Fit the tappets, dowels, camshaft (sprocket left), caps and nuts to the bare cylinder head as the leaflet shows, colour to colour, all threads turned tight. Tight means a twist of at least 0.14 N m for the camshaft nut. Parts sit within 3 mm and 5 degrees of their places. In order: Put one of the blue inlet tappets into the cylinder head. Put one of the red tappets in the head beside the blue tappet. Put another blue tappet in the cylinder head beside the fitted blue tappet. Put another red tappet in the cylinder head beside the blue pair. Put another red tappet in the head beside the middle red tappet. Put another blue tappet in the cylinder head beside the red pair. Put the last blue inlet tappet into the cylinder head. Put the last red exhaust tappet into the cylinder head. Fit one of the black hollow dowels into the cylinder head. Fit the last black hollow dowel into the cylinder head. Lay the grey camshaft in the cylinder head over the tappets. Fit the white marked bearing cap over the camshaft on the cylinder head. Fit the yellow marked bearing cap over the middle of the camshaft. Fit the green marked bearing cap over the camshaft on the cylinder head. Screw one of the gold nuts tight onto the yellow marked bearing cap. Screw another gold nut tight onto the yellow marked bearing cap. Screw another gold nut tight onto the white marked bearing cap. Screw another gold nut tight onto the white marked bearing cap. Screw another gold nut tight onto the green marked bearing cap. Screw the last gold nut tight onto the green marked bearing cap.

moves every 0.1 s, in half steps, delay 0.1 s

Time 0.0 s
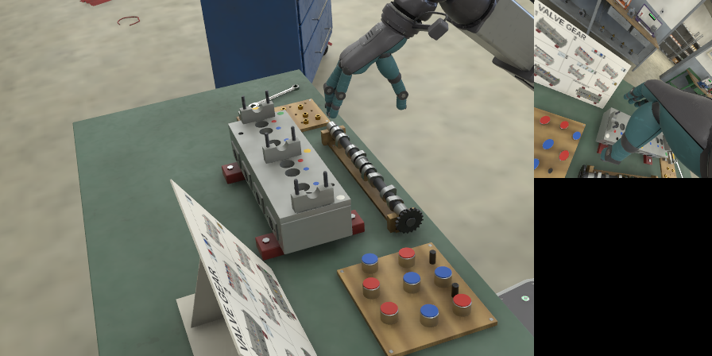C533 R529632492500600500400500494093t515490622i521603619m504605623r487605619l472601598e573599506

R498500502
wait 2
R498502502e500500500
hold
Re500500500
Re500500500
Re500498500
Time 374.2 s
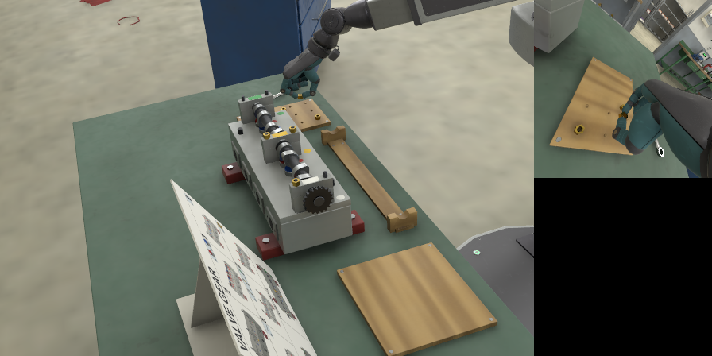C533 R502705650500600500400500499000t518536604i519559604m507532576r492529569l483530559e552650646

R503440426500462500500
R503440424498462500500m500500498r500500497l500501499
R501440426498462498500m500501498
R501440426498462500500
R501440426498462500500m500501498r500501498
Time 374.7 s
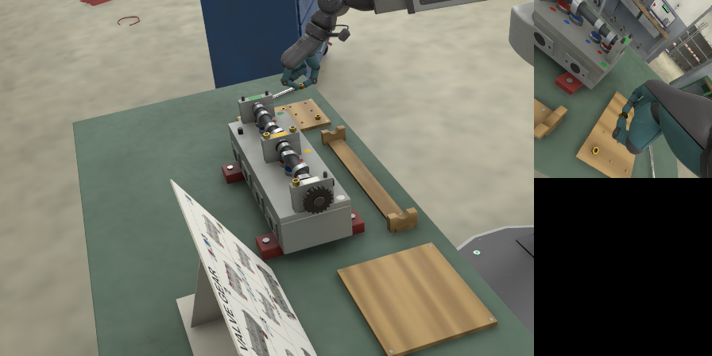C533 R503688630500600501407500464000t518536604i519559604m507532571r492528565l483531557e551636637

R503442424498462498500
R504444422498462498500
R502448418498462500500
R502456416498462500500
R503468412498462500500
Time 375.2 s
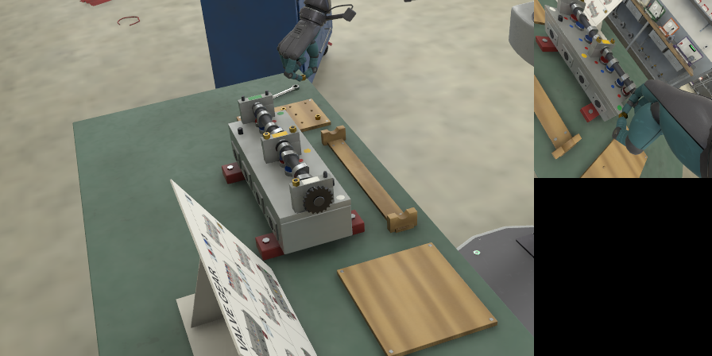C533 R504673609500600501425501434000t518536604i519559604m507533570r492529564l483531556e548623626

R501476407498462500500
R502486403498462498500
R502494403498462498500
R504498402498462500500
R504500402498462500500
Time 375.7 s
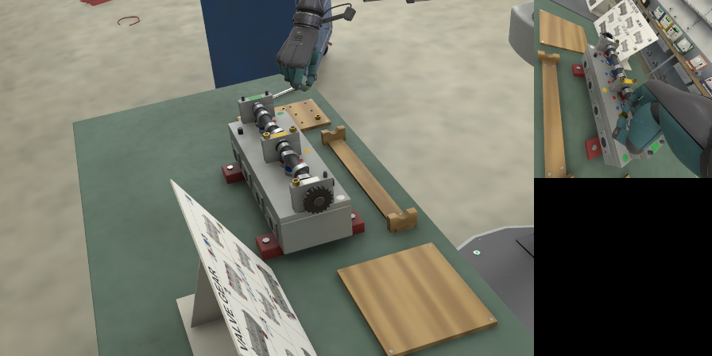C533 R506668583500600501454501411000t518536604i519559604m507533570r492529564l483531556e541618610

R504502404498462498500
R502502403498464498500
R502500402498464500500
R504500404498462500500
R504502404498462500500
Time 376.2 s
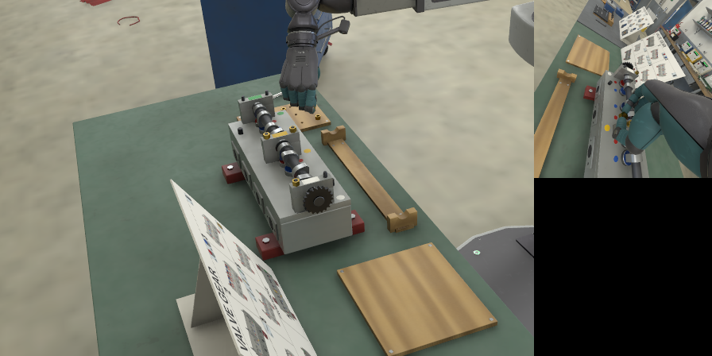C533 R507668556500600501488501401000t518536604i519559604m507533570r492529564l483531556e533618589

R504502404498462500500
R504500406500462500500
R504500406500464500500
R504500406498464498500
R504500406498464498500
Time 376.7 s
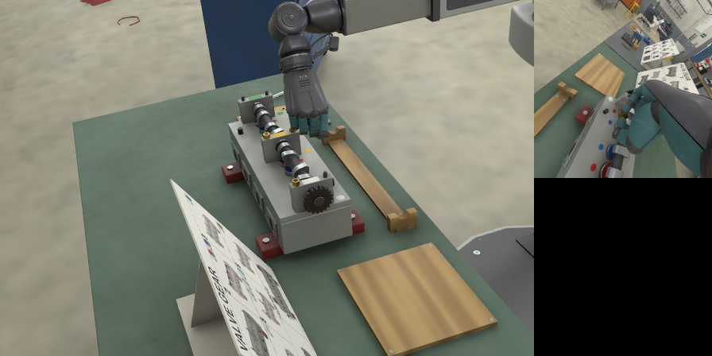C533 R509668529499600501524501403000t518536604i519559604m507533570r492529564l483531556e524618565

R503500414498468500500
R503500430498476500500
R502506450498486500500t499503498
R501514472
R499514490
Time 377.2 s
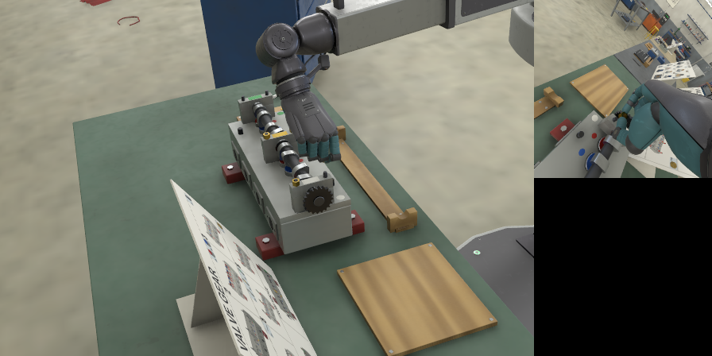C533 R510669509500600500545501411000t518536604i519559604m507533570r492529564l483531556e517618544

R498508498500500500500
hold
hold
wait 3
R498498504
hold
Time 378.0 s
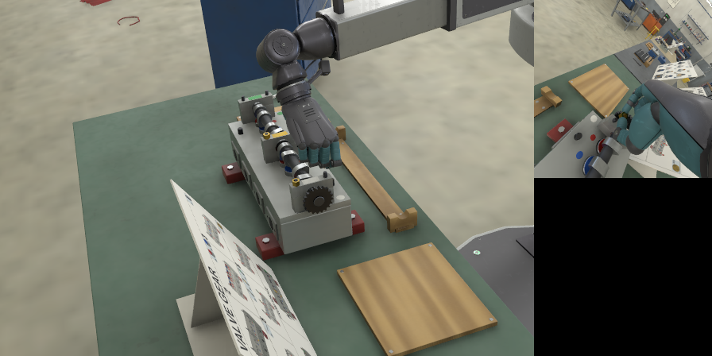C533 R510671509500600500545501411000t517536604i519559604m507533570r492529564l483531556e517620542

hold
hold
R501508504
R503516506
R501516506
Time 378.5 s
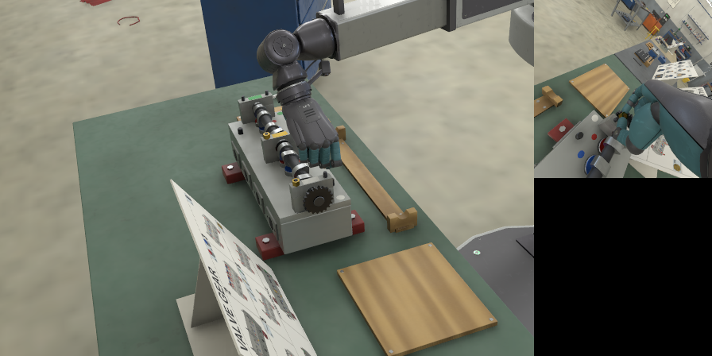C533 R510672509500600500545501411000t517536604i519559604m507533570r492529564l483531556e517621543

R500510502
R498506500
R498504498
R498504498
hold
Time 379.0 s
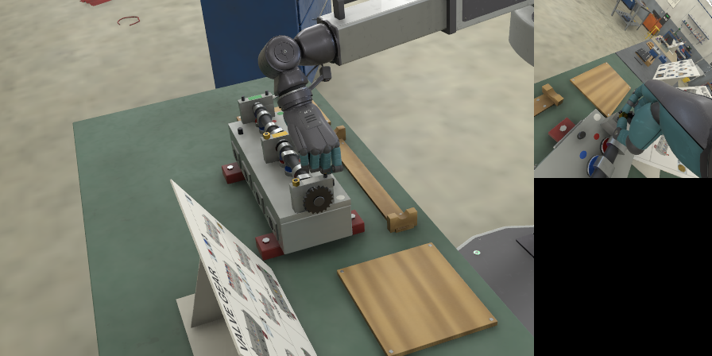C533 R510674509500600500545501411000t517536604i519559604m507533570r492529564l483531556e517623543

R498504502
R500506502
R500508502
R498506502
R498504500
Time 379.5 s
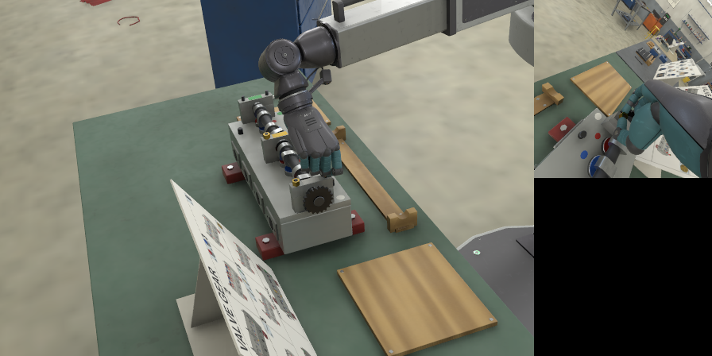C533 R510676509500600500545501411000t517536604i519559604m507533570r492529564l483531556e517624543

hold
hold
R500502502500544500500
R500502502500588500500
R500502504500602500500
R500502504500604502500
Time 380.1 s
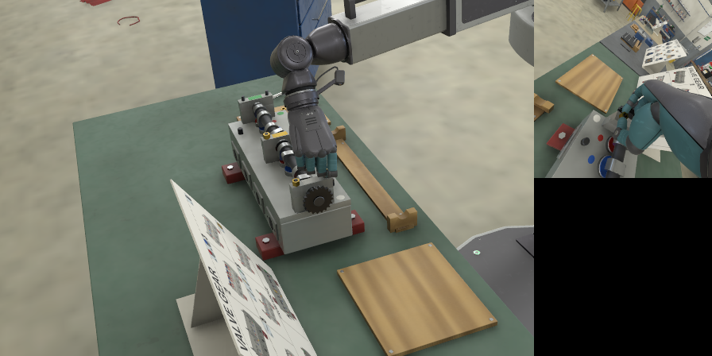C533 R510676509500600501514501401000t517536604i519559604m507533570r492529564l483531556e525625546

R501502504500606504500
R501502504500606504500
R502500502500606502500
R502500502500604502500
R502500502500602504500
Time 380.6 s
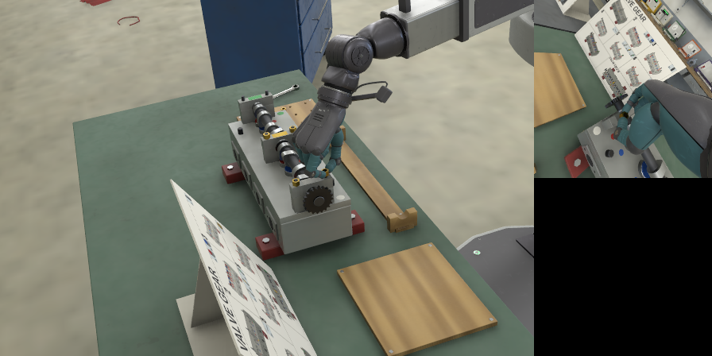C533 R511676510502600501424502435000t516536603i519559604m507533570r492529564l483531556e550624543

R502500502500604504500
R502500500502604502500
R502500500502604502500t502502499i501494497
R500500500502606502500
R500500500502606500500
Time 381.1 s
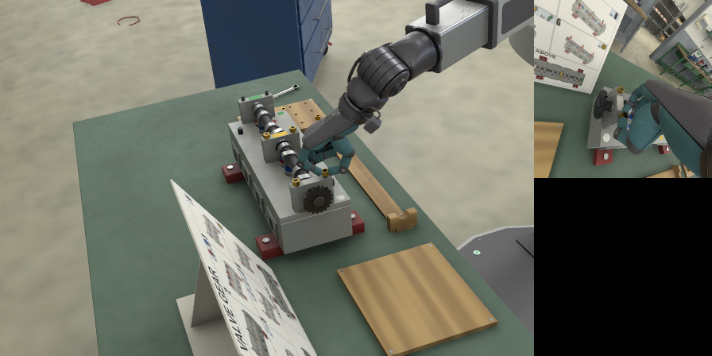C533 R511676510501600499404501527000t517536603i519560604m507533570r492529564l483531556e557624523

R500500500502604500500
R500500500502606500500
R500500498502606498500
R498500498502598498500
R498500498502560498500
